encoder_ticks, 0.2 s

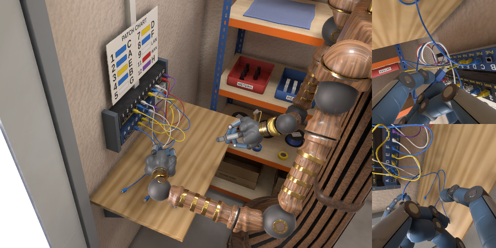R joints 1 6 -79 125 -50 -104 -91, 421 157 243, 82 1 -58, -48 56 -68, 0, tips 0 17 153, 27 0 179, 0 -24 111, -27 0 179. L joints 86 36 -83 92 -74 72 39, 654 292 205, 35 -89 -30, 78 46 -43, 0, tips 0 -33 117, 11 0 180, 0 8 149, -11 -1 180. Torso joints 483. Base. Camera 266 1226 1254, 22 -72 -66, -94 -34 5
2059,2113,1149,3474,1484,866,1018,0,0,17,153,27,0,179,0,-24,111,-27,0,179,3029,2463,1108,3095,1200,2872,2492,0,0,-33,117,11,0,180,0,8,149,-11,-1,180,483,0,0,2048

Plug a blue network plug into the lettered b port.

2059,2113,1149,3474,1484,866,1018,0,0,22,148,27,0,179,0,-26,113,-28,0,179,3031,2426,1128,3086,1204,2848,2387,0,0,-34,122,-4,0,171,0,17,140,4,-1,171,483,0,0,2048
